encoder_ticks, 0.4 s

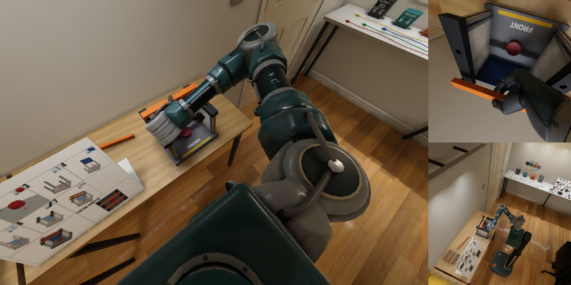R joints 87 39 -112 127 26 -97 -61, 527 -152 231, 92 -39 -1, 0 1 -100, 13, tips 16 30 125, 23 58 126, 6 58 125, -10 43 56, -22 42 51. Torso joints 739. Base. Head -37 62. Camera 104 -42 660, 37 -28 -89, -60 -80 0
3042,2490,775,3490,2347,943,1351,13,16,30,125,23,58,126,6,58,125,-10,43,56,-22,42,51,739,0,0,2048,1624,2758

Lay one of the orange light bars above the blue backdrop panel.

3042,2521,769,3503,2335,994,1334,0,19,48,119,22,45,121,6,53,123,-10,43,56,-21,42,51,739,0,0,2048,1625,2758
